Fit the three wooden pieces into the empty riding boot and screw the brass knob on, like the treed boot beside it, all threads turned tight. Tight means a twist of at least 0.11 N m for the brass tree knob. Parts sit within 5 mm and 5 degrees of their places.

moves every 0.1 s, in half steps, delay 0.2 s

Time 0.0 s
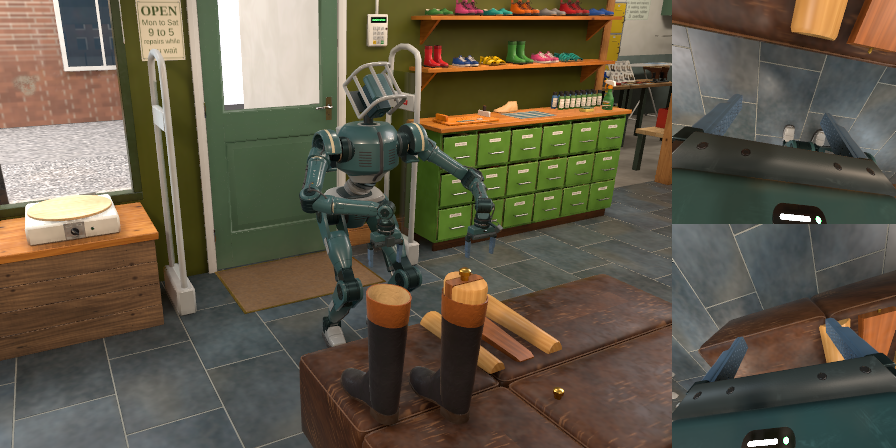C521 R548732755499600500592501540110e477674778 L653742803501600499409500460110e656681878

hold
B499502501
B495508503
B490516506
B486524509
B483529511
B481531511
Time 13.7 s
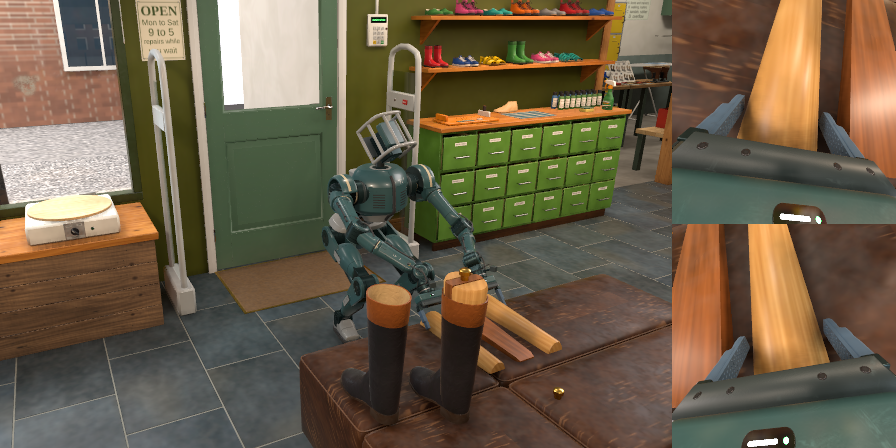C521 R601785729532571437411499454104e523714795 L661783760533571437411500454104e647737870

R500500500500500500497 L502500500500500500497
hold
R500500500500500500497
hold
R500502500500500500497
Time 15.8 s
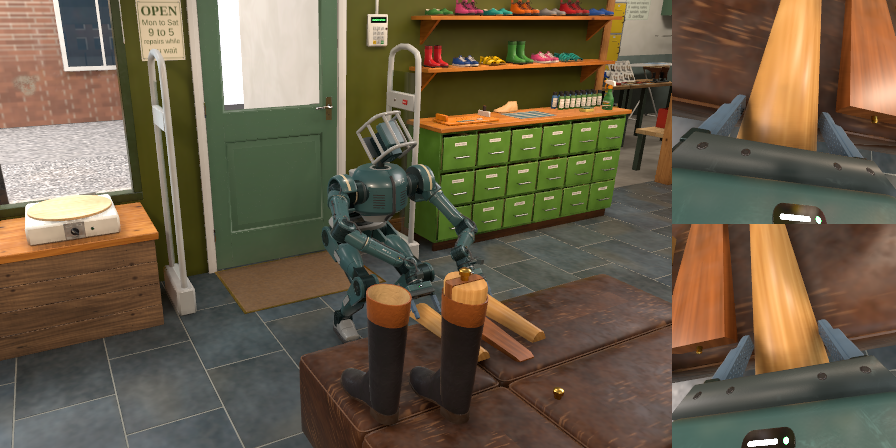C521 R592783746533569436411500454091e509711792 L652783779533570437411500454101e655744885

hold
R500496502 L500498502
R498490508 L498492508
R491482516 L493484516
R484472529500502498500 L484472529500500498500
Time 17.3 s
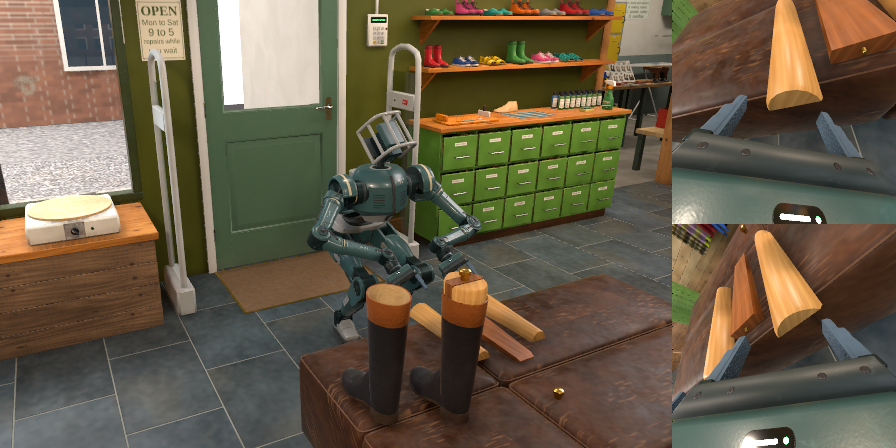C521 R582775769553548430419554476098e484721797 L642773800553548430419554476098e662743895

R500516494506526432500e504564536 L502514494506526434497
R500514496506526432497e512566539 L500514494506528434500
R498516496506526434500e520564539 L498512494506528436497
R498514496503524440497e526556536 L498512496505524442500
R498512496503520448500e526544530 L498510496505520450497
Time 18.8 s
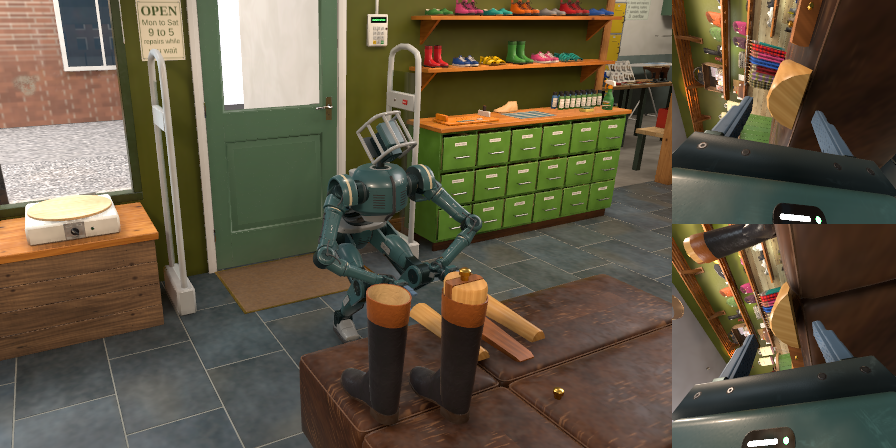C521 R582783767546501411500600501077e488750814 L642779798545502411499600501083e663741893

R500500500500500500497 L500502500500500500497
R502500494 L502502496
R507500488500500500497 L505500490500500500497
R513498479 L509500480
R518498469500500502497 L514502473502500500497
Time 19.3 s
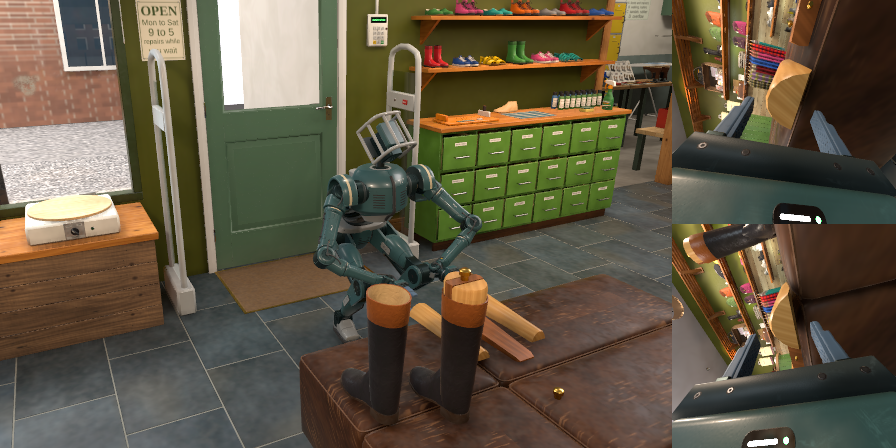C521 R582783766546501411500600501068e489750814 L642779797545502411499600502077e663741893

R520500461 L518502465e497490480
R522500457500500500497 L520502459e495490476
R522500461 L520502461e493494480
R518500467500500500497 L518500467e493496484
R511500475 L513500475
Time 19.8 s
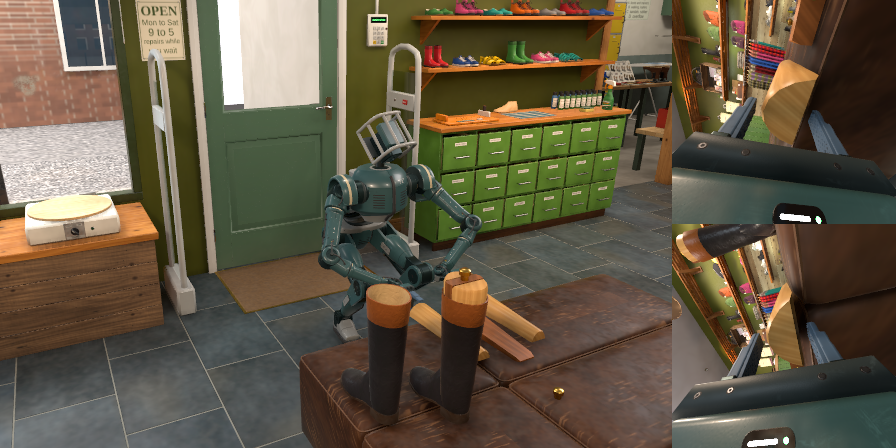C521 R587782757546501411500600501062e494749812 L647780789545502411499600502074e662740889

R509500484 L507500484
L502500492
R500500498
R500500500
hold
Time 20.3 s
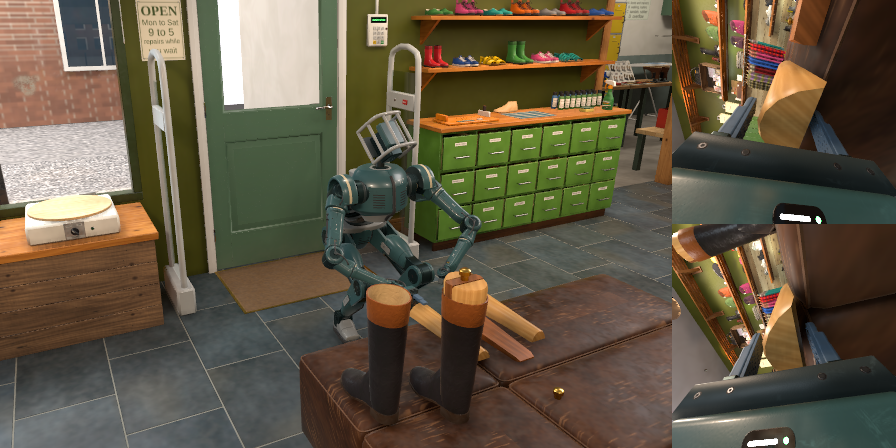C521 R590783752546501411499600501059e498749811 L649779784545502411499600502074e660739886

hold
R500500500500500500460 L500500502500500500460
R500500500500500500460 L500500502500500500460
R500500500500500500460 L500500500500500500460
R500500500500500500460 L500500500500500500460
R500502500500500500460 L500502500500500500490
R500502500500500500490 L500502500500500500490
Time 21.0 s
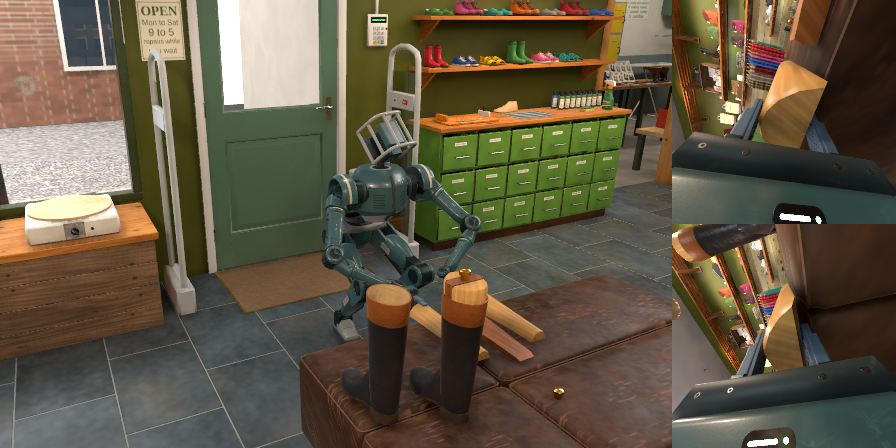C521 R590782752546501411499600501043e498749811 L649779784545502411499600502057e660739886

R500496500502500500490 L500496500502500502490
R500486500506500502490 L500486500504500504500
R500464500512500505500 L500464500512500507500
R500442502518498509500e473464474 L500442500517500511500
R500422502521498511500e472452466 L500422502521500513500
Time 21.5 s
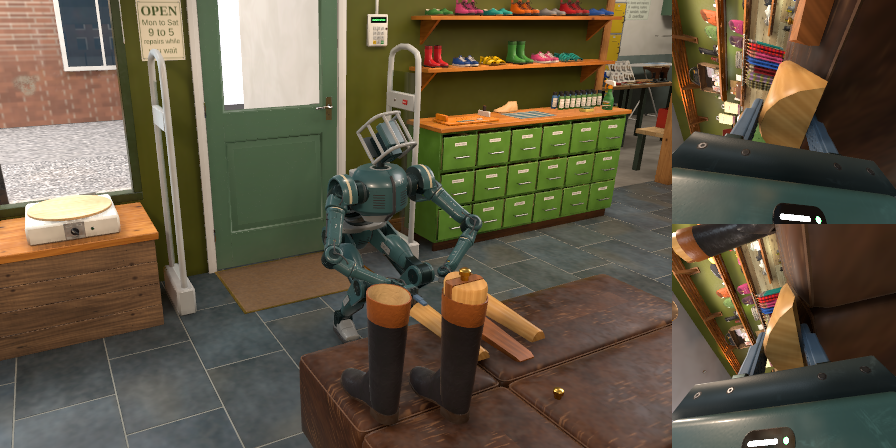C521 R590780752546504411498600503043e497748811 L649777784545504411498600504057e661739886

R500410502525498511500e478444463 L500410502525500513500e540432502
R500402504525500511500e486440463 L500402502527500514500e536424498
R500398504527500514500 L498400504527500516500e528424496
R500400504527500514500 L498400504527500516500e520426493
R498404504527500514500 L498404504527500516500e515424491
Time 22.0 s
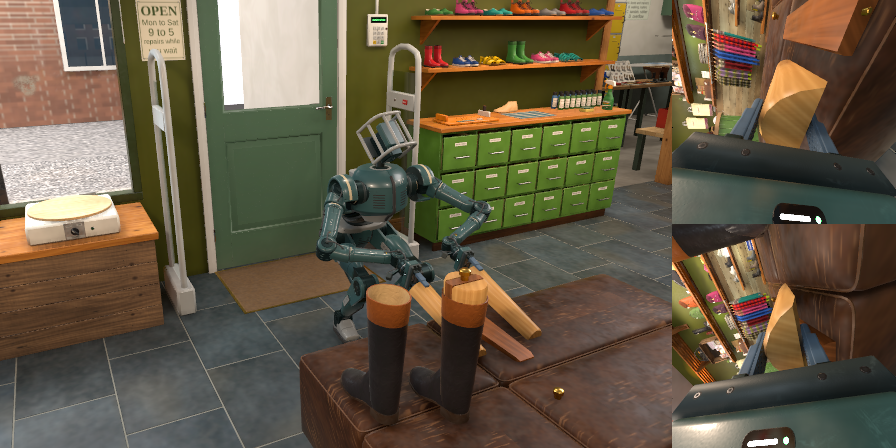C521 R590758753544532416485595528043e491735802 L649754784543532416485595529057e671722887

R498406506527498514500 L500406504529500516500
R498408506529498516500 L498408506529500516500
R498412506529500516500 L498414508529500516500
R498418508529500514500 L496420508529500514500
R497424510529500514500 L496424508531500516500
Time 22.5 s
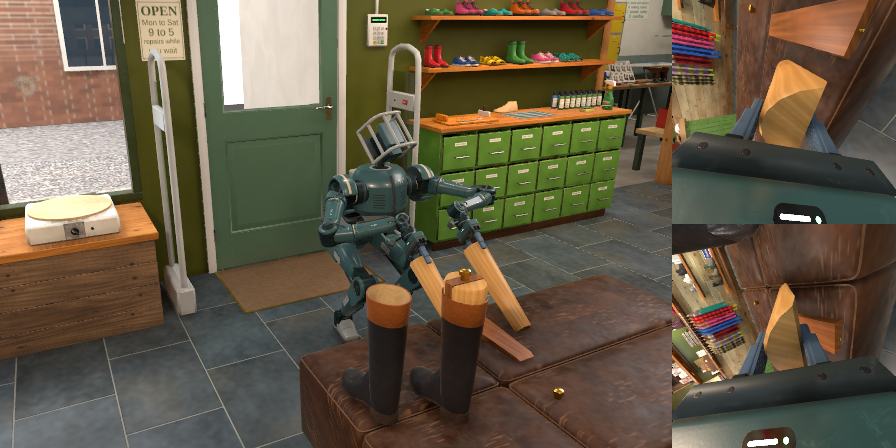C521 R589732754536562430471579554043e495716793 L649729785535562430472578555057e674702884

R495428512529500516500 L493428510531500516500
R493434514529500516500 L493436516529500516500
R491440518529500514500 L489442519529500516500
R487444525529500514500 L487444525531500516500
R484446533529500516500 L482446531531500516500
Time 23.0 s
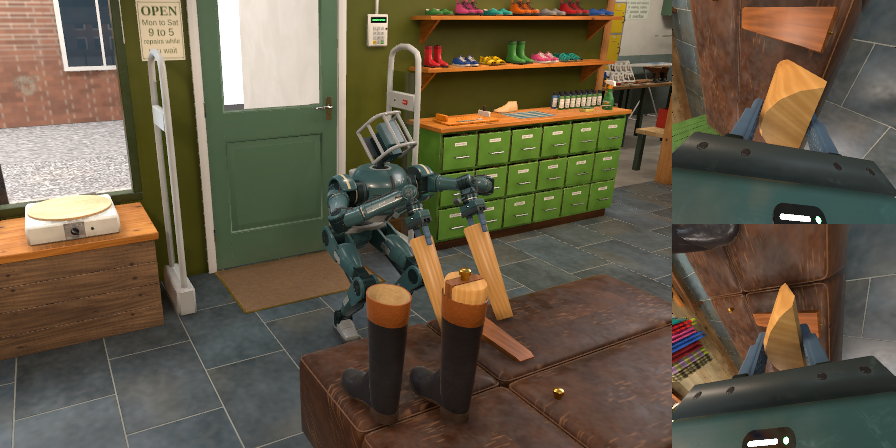C521 R588713756524585453461553575043e506700790 L647710788523585453461553576057e670687877

R480446539529500516500e514428507 L482448537529500514500
R478444543529500514500e501418510 L478446543529500514500e478452493
R469442548527500514500e497428512 L475444551527500514500e484442507
R467448554525500513500e493438514 L477446559525500513500e489440515
R457456554521500513500e475442513 L484456567521498511500e500448530
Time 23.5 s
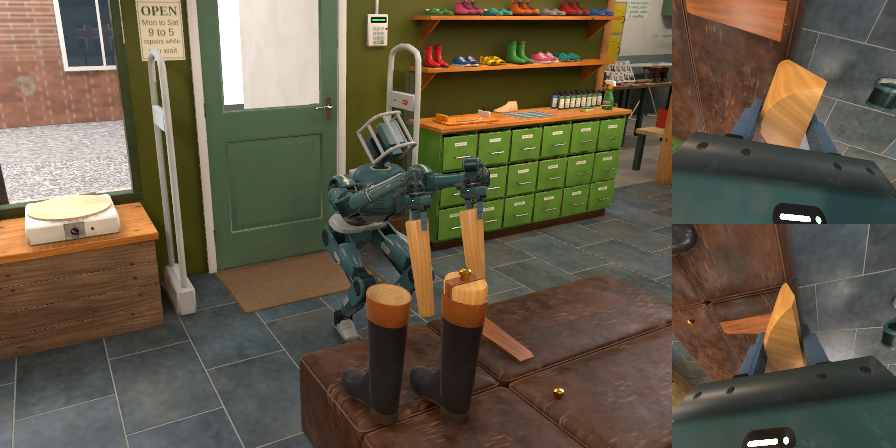C521 R582699767510598483454520587043e513683792 L642697798508598483456518588057e663676871

R441468549517500511500e451450511 L496466574518498507500e513458547
R425482542512500507500e423458512 L511482583512498505500e528466566
R412496531506502504500e401468514 L527498590506500502500e541472588
R400504526e389474522 L539508596502500500500e542474603
R396510524e386478532 L542512599502498500500e540488604
